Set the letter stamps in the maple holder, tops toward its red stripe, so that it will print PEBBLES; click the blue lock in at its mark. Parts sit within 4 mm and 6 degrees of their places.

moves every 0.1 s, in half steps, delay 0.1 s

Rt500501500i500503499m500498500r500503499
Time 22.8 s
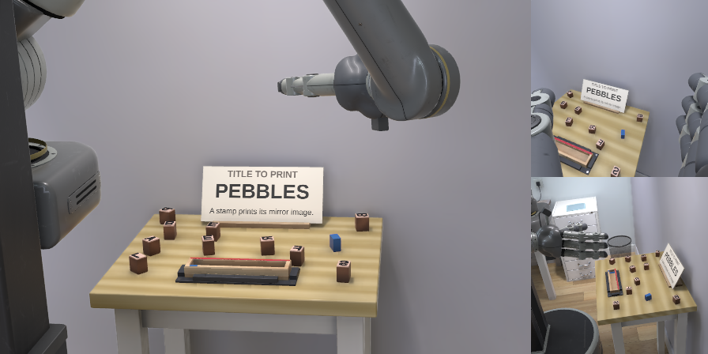C516 R527559575480517597598500520152t500408676i530590678m500590678r470590678e479470505

Rt500494496i500517492r500517492
Rt500509503i500518490m500480506r500518490
Rt500527509i500518490m500480506r500518490
Rt500529509i500517488m500480505r500517488
Rt500523506i500516488m500480503r500516488
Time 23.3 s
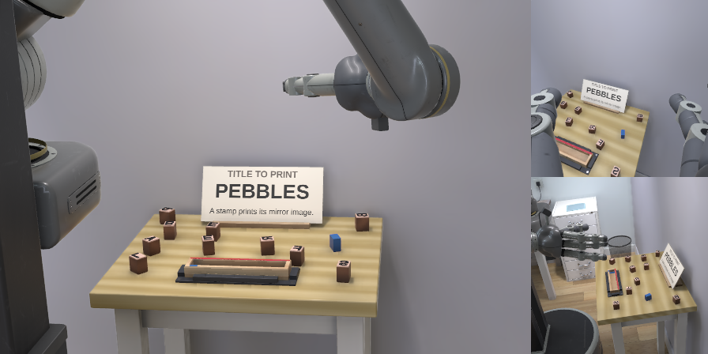C516 R527559575480517597598500520128t500421681i530611668m500572683r470611668e479470505

Rt500513502i500513489m500480502r500513489
Rt500509501m500480501
Rt500509501m500485500
Rt500509500m500489499
Rt500511499m500492498
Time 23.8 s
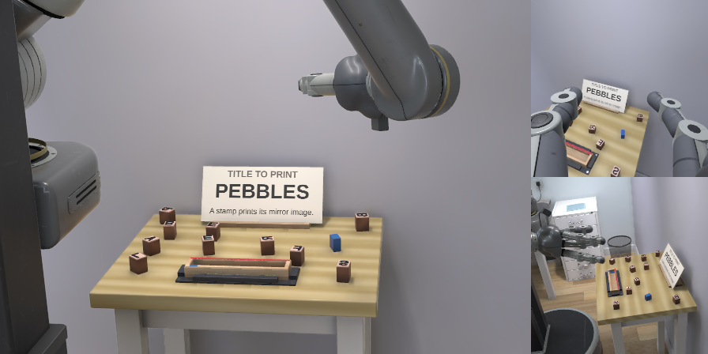C516 R527559575480517597598500520081t500441685i530626656m500545686r470626656e479470505

Rt500510498m500494498
Rt500511498m500494498
Rt500512497m500494498
R498500502t500512496m500494497
R494500506498502500500t500512496m500494497
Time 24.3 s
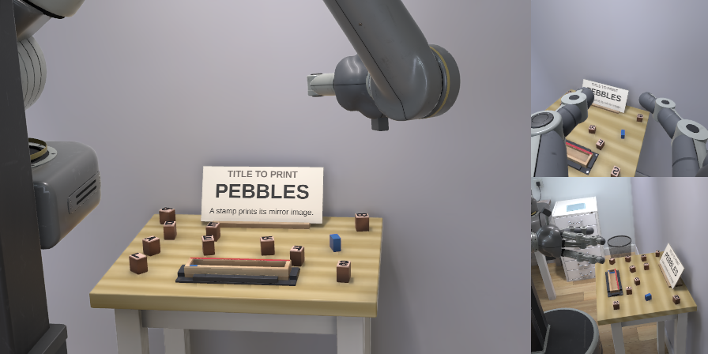C516 R527559575480517597598500520054t500457682i530626655m500534682r470626655e479470505

R485500515494504502500t500511495m500495497
R472498524490506501500t500508496m500495497
R460498538484508501500
R447502551480510501500
R438506560476514503500t500501499
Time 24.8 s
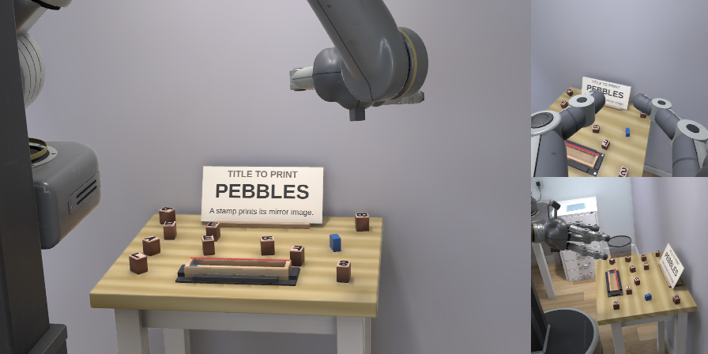C516 R520559581485526595599503514033t500470676i530626655m500526678r470626655e473464510

R434508564474516502500
R432512566474514502500
R430518568474514502500
R432524568474516502500
R432526566474516502500
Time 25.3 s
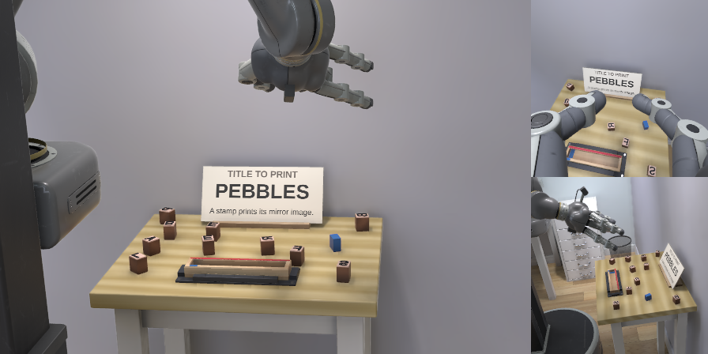C516 R502564600497548588600508499032t500471676i530626655m500526678r470626655e451452520

R434528564472514502500
R436532564474514502500
R438536564474514502500
R436540562474514502500
R438542562476514501500
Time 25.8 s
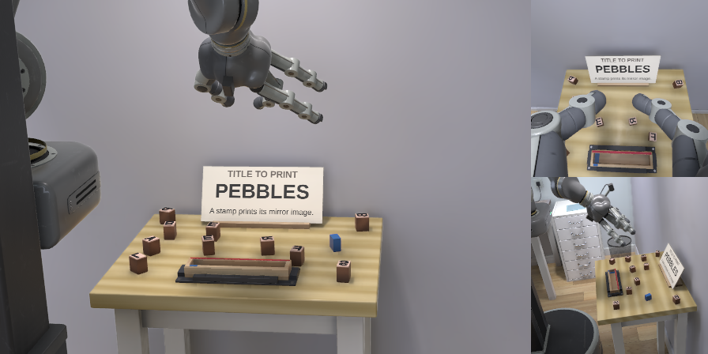C516 R483574619507569572598509482032t500471676i530626655m500526678r470626655e435448527

R440546560476514501500
R442550561476512503500
R442550561478512503500
R442552559478512501500
R444554557478512501500
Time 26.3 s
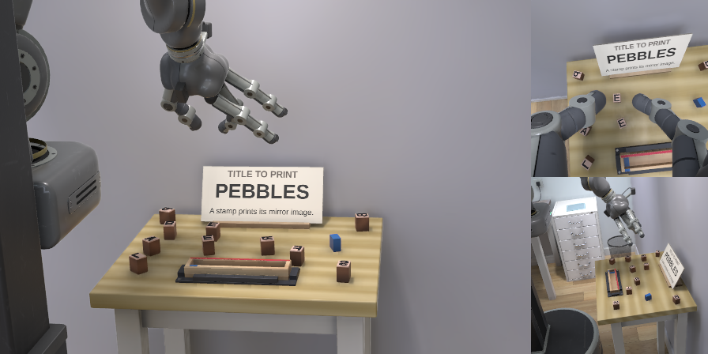C516 R468587634513582555595506469032t500471676i530626655m500526678r470626655e436451539

R446556557478512503500
R449558555480512503500e511542579
R449560553480512501500
R447560555480512501500
R453560551482510501500
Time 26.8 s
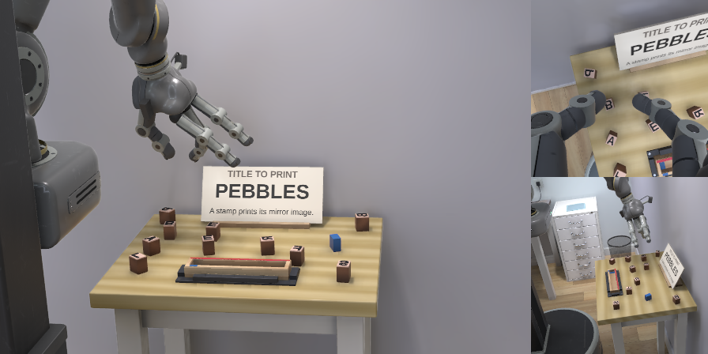C516 R453604649516592536590500457032t500471676i530626655m500526678r470626655e439461560

R459556546484508501500
R464548538486508501500
R472538530490506501500
R481526519494504502500
R491514509
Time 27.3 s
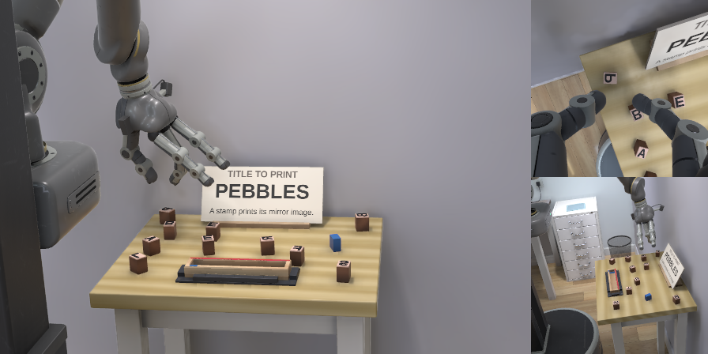C516 R443617659517596521587495451032t500471676i530626655m500526678r470626655e440476578

R496504504500500500500
R498500502500500500500
hold
hold
R500502500
R502510504
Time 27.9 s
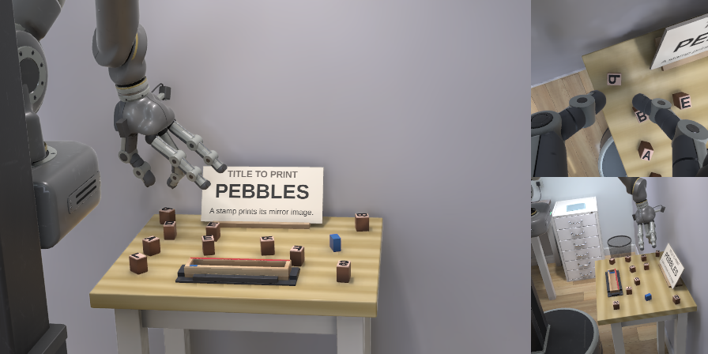C516 R443618660517596520587495450032t500471676i530626655m500526678r470626655e440479580

R503520510
R505532516
R505540518
R505542518
R503542512
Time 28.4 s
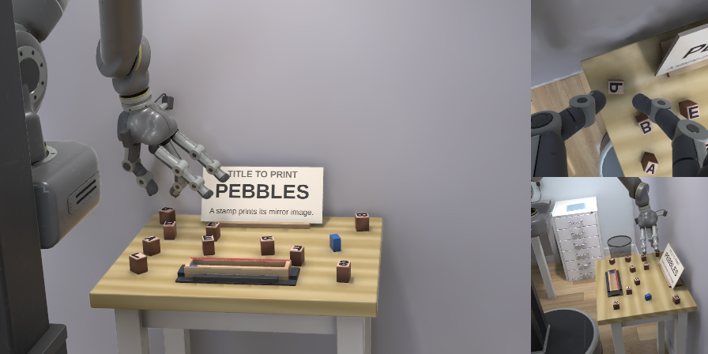C516 R443625663517596520587495450032t500471676i530626655m500526678r470626655e440484584

R502538506
R500532502
R500522502
R500516498
hold
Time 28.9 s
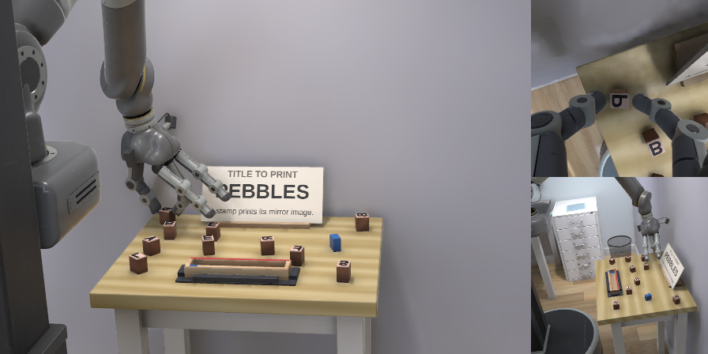C516 R444635665517596520587495450032t500471676i530626655m500526678r470626655e440491589

hold
hold
Rt500506500m500492500
hold
hold
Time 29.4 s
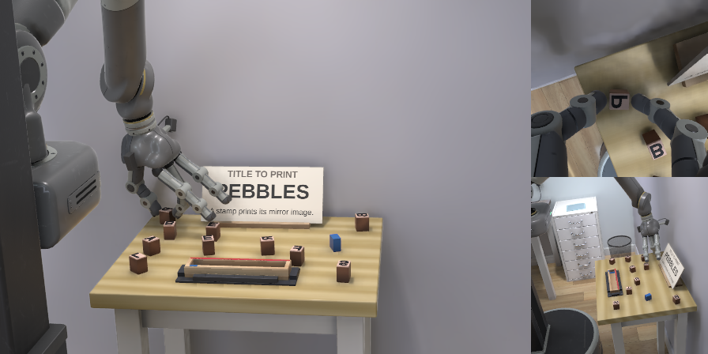C516 R444635665517596520587495450026t500473676i530626655m500523678r470626655e440492590

Rt500503500m500497500
Rt500504500m500496500
Rt500506500m500494500
Rt500507499m500492499
Rt500507499m500490498
Rt500507498m500489496
Rt500507497m500489495
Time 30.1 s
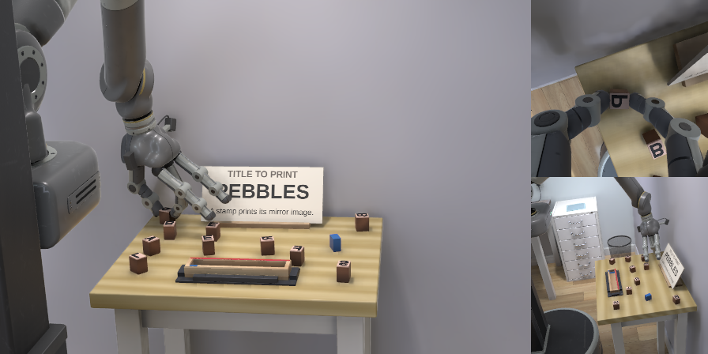C516 R444635665517596520587495450020t500477677i530626655m500520680r470626655e440492590

hold
hold
R502492498
R506482494500504500500
R517470479500512500500
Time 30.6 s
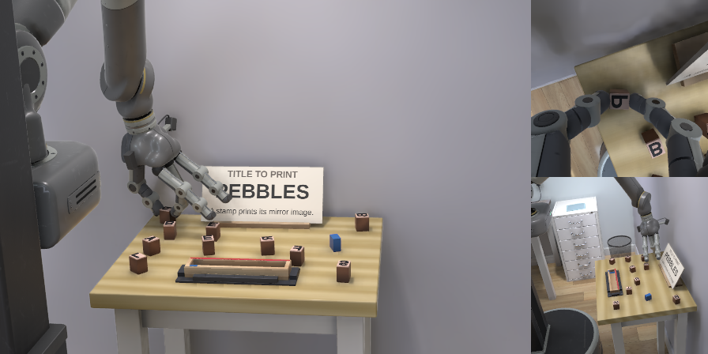C516 R444634665517596520586495450020t500477676i530626655m500520679r470626655e440491589

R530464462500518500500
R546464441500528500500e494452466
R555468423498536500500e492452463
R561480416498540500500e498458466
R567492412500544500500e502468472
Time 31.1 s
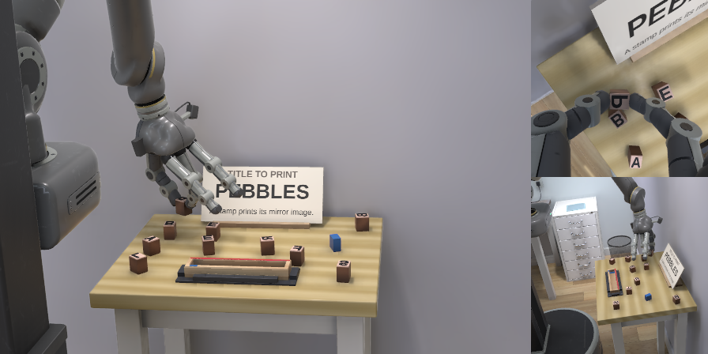C516 R455625650522596516571495430020t500477676i530626655m500520679r470626655e439480582

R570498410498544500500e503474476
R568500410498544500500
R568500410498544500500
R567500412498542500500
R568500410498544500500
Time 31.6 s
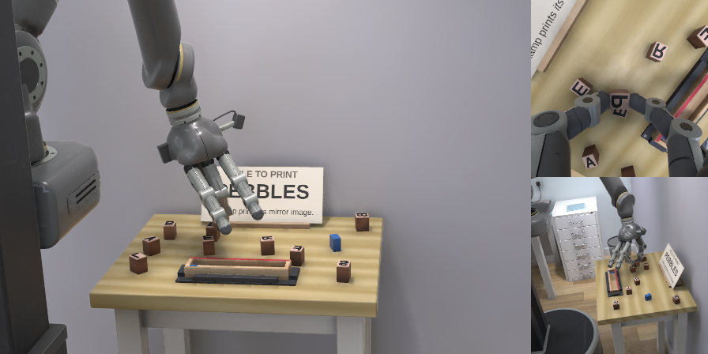C516 R476625622526597504532495405020t500477676i530626655m500520679r470626655e442472573

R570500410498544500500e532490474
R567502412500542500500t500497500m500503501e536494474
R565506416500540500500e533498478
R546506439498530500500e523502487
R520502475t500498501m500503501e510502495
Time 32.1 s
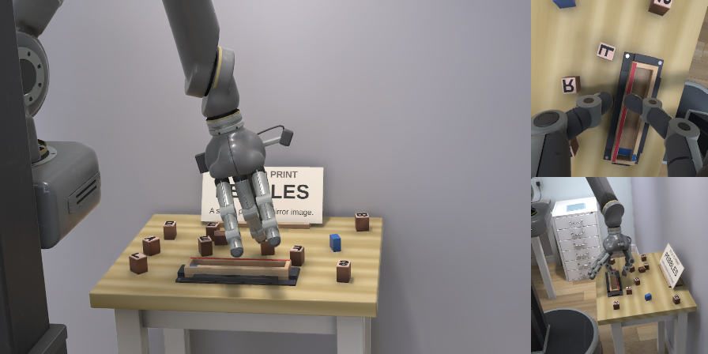C516 R493626600525597494495496400016t500478675i530626655m500517677r470626655e450471567

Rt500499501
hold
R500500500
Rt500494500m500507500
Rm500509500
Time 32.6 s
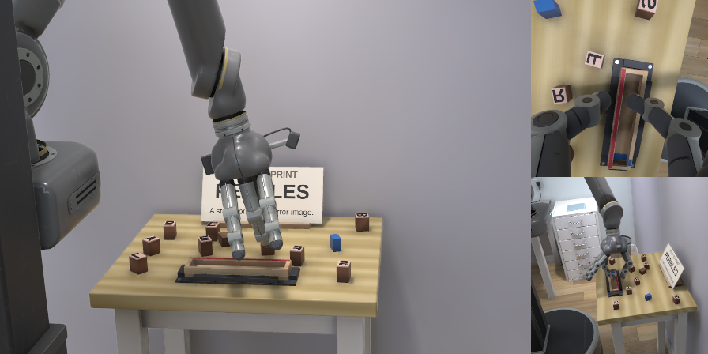C516 R493626599525597494494495400018t500477676i530626655m500518678r470626655e450471567

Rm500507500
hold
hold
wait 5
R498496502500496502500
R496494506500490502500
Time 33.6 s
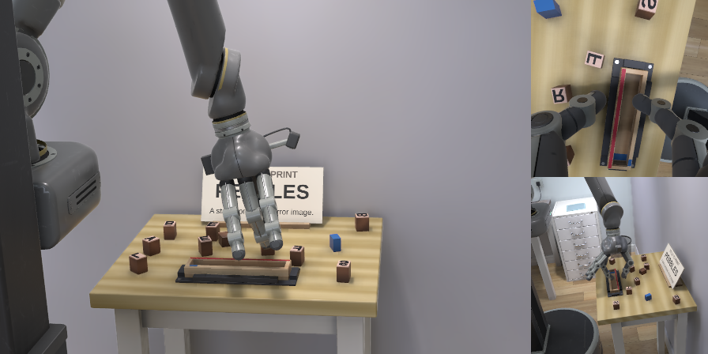C516 R493626599525597494494495400032t500471676i530626655m500526678r470626655e450471567

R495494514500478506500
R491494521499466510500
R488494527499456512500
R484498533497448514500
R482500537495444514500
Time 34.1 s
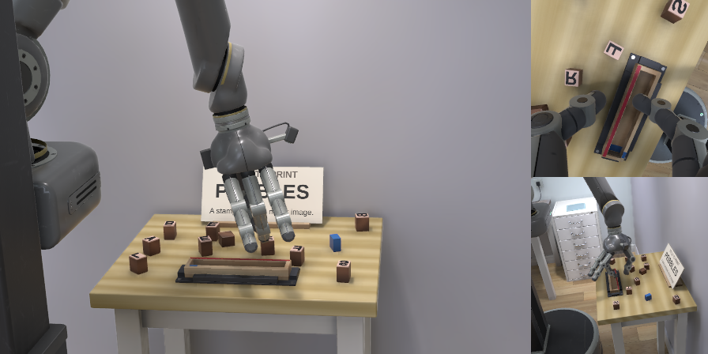C516 R491624604520598498520494402032t500471676i530626655m500526678r470626655e456470561

R484500539495442516500
R482500539493442516500
R482500539491442513500
R481500541489440511500
R481500541489440509500e529538512
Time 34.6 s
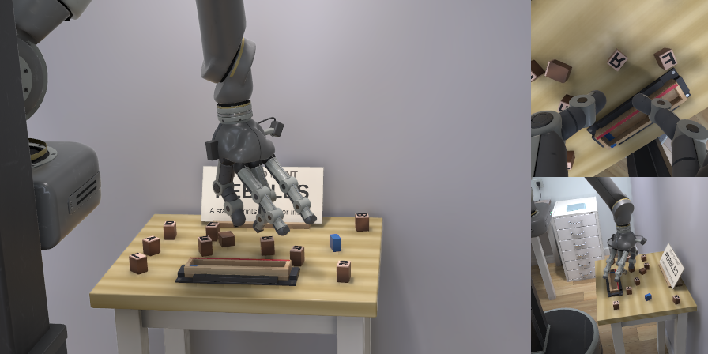C516 R486624614507600499569494428032t500471676i530626655m500526678r470626655e471477556

R479500541487442509500
R477500541488442507500
R479502541486442505500
R479502541486442503500
R477504541486444501500
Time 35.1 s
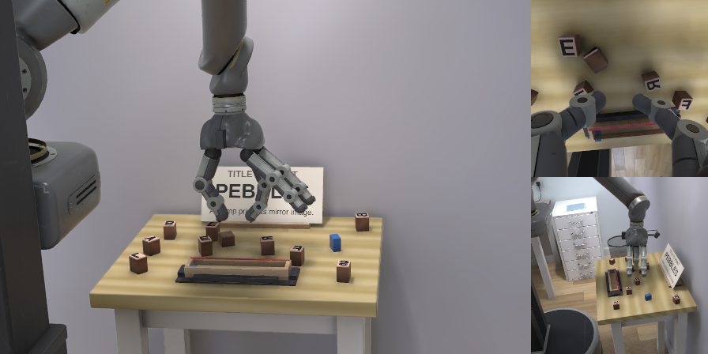C516 R480624626503599489598495478032t500471676i530626655m500526678r470626655e477488561

R478508537486446499500
R480512533488454499500
R484514527490462497500
R491510517494474498500
R495506510498488498500
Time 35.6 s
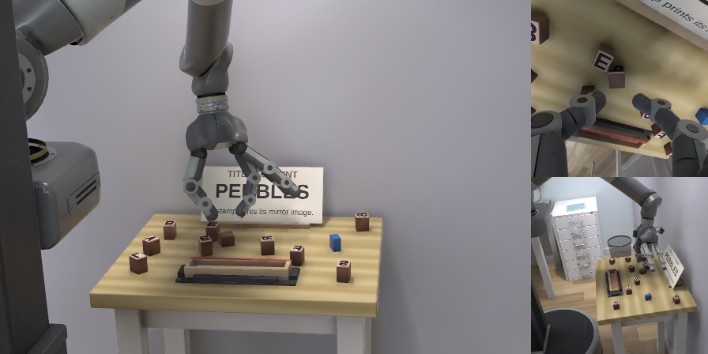C516 R475627635510597479596495526032t500471676i530626655m500526678r470626655e475498572

R498504502500496500500
hold
R500500500500500500500
hold
R500500500
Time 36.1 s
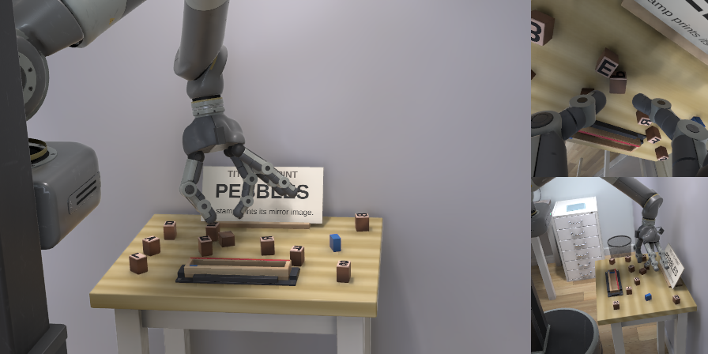C516 R475628636512597479595495532032t500471676i530626655m500526678r470626655e474500573

R500508500
R500516500
R500524500
R502530500
R502532500
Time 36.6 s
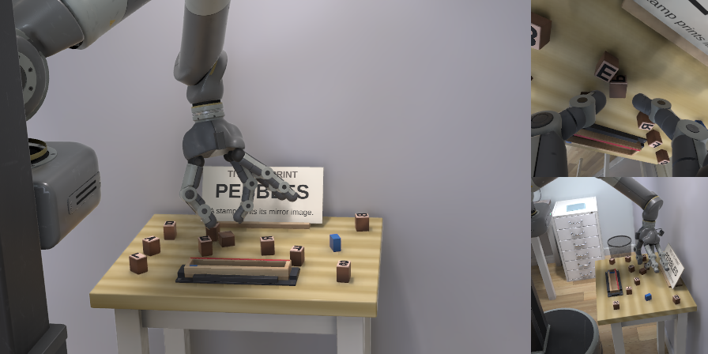C516 R474631636512597479595495532032t500471676i530626655m500526678r470626655e475502575

R500528500
R498518500
R498512498
R500506500
hold
